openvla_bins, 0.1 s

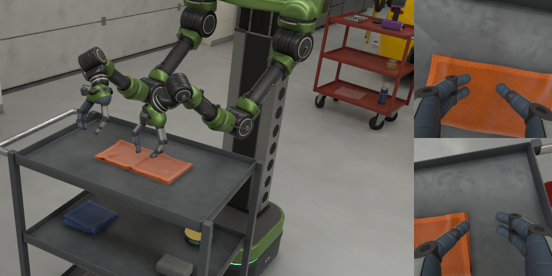R -398 -36 1627, -28 96 3, -87 -27 42, 40, tips 0 -29 146, 12 28 147, -12 28 147. L -197 42 1561, -20 97 14, -92 -24 31, 41, tips 0 30 145, 12 -28 147, -12 -28 146. Camera 1637, 8 -89 -44

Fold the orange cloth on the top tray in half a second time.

113 119 133 123 121 128 81 128 128 128 128 128 128 128 128 128 115 124 137 128 130 129 82 128 128 128 128 128 128 128 128 128
